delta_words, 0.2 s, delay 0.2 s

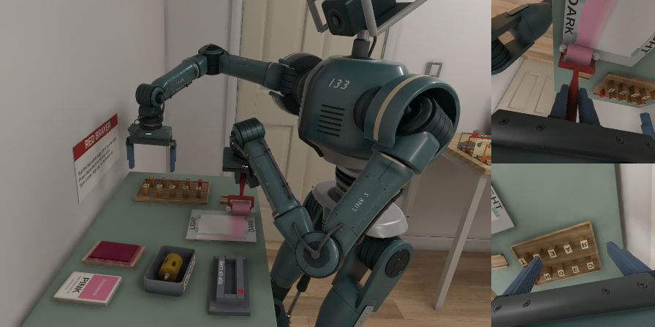R -248 411 971, 0 100 0, -100 0 4, 110. L 21 397 888, -1 81 59, -100 0 -2, 18. Base. Camera 520, 3 37 93, 100 -7 0

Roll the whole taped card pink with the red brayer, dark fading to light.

R right 0 tipaway 0 L left 41 down 8 near 12 tipnear 4 close 18 B500500500
